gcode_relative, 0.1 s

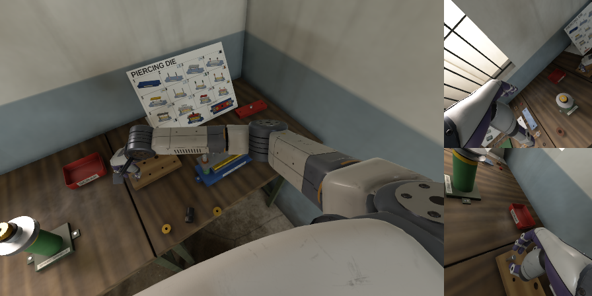R 541 120 926, 0 0 -100, 65 76 0, 26, tips 15 26 124, 24 67 125, 7 67 125, -10 40 66, -21 39 59. L 357 515 1380, 0 0 -100, -100 0 0, 96, tips 15 12 123, 21 -106 124, 4 -106 125, -13 -107 122, -28 -104 102. Base. Head -24 53. Camera 117 -30 1513, 55 -24 -80, -41 -91 0

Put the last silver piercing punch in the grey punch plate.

T1 G91 G1 X0.1 Y-0.2 Z-3.3
